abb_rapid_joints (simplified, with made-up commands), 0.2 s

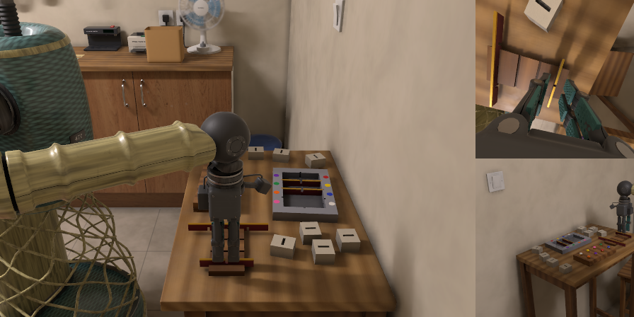R joints 103 51 81 101 98 90 -151, 757 -261 57, -1 0 -100, 35 -94 0, 28. Torso joints 505. Camera 1008 -863 571, -31 84 -45, 94 35 0
MoveAbsJ [102.8,50.8,81.2,101.0,98.4,89.9,-150.8], v10, fine, tool0;
g_MoveTo 28.0;
Set_torso [504.7];

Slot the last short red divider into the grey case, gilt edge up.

MoveAbsJ [102.4,50.9,80.8,101.1,97.9,89.2,-150.8], v10, fine, tool0;
